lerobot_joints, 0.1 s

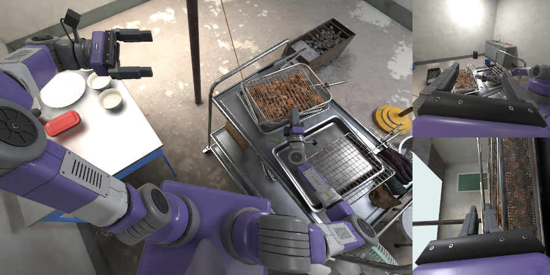R joints 85 98 61 107 121 33 20, 563 -293 131, 100 7 0, 1 -12 -99, 18. L joints 39 3 7 105 63 96 54, 383 224 554, 27 -96 -7, -96 -26 -12, 94. Torso joints 380. Camera 28 11 927, 39 7 -92, 18 -98 0
{"right_j1.pos": 84.8, "right_j2.pos": 98.3, "right_j3.pos": 61.1, "right_j4.pos": 106.9, "right_j5.pos": 121.2, "right_j6.pos": 32.9, "right_j7.pos": 19.6, "right_grip.pos": 19, "left_j1.pos": 39.1, "left_j2.pos": 3.5, "left_j3.pos": 7.0, "left_j4.pos": 104.9, "left_j5.pos": 62.6, "left_j6.pos": 95.9, "left_j7.pos": 54.3, "left_grip.pos": 100, "t1.pos": 379.6}

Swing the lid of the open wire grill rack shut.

{"right_j1.pos": 79.8, "right_j2.pos": 84.6, "right_j3.pos": 56.4, "right_j4.pos": 112.5, "right_j5.pos": 143.4, "right_j6.pos": 36.9, "right_j7.pos": 8.3, "right_grip.pos": 19, "left_j1.pos": 39.1, "left_j2.pos": 3.3, "left_j3.pos": 7.0, "left_j4.pos": 104.9, "left_j5.pos": 62.6, "left_j6.pos": 96.0, "left_j7.pos": 54.3, "left_grip.pos": 100, "t1.pos": 379.4}
